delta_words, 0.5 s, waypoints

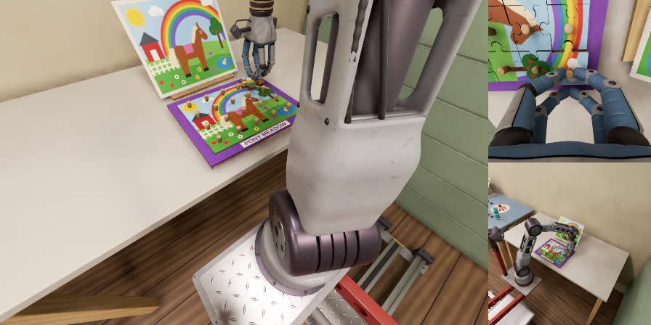R 43 277 579, 0 100 0, -58 0 81, 8, tips 19 -11 146, 18 13 146, -18 5 146, -18 -7 146. Base. Camera 328, 0 79 61, 100 0 0

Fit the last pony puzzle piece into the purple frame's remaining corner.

R right 1 down 7 near 1 cw 1 close 8t500505498i500492497m500492496r500507497
